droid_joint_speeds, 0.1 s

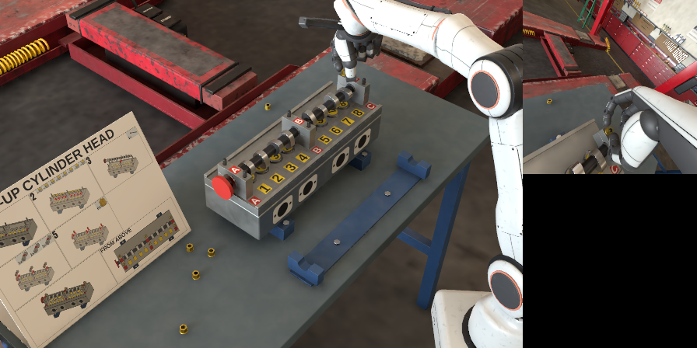R joints 57 21 84 -46 57 40, 373 -616 186, 0 0 -100, -12 -99 0, 0, tips 10 52 155, 38 77 157, 9 63 99, -14 58 88, -31 58 80. Torso joints 416. Base. Camera 478 805 1178, 5 -73 -68, -100 -7 0

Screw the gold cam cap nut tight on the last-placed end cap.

[0.00, 0.00, 0.00, 0.00, 0.00, 0.00, 1.00, 0.020, 0.007, -0.003, -0.015, -0.016, -0.005, 0.000, 0.000, 0.000, 0.000, 0.000, 0.000, 0.000, 0.000, 0.000, 0.000, 0.000, 0.000, 0.00]
